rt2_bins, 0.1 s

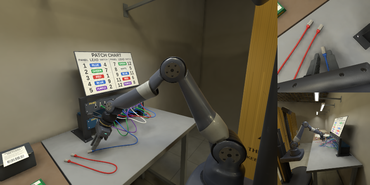R 577 287 887, 29 44 -85, 90 -42 9, 22. Base. Camera -25 585 1298, 66 -71 -22, -74 -68 -3

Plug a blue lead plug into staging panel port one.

0 129 128 123 128 128 128 203 128 128 128
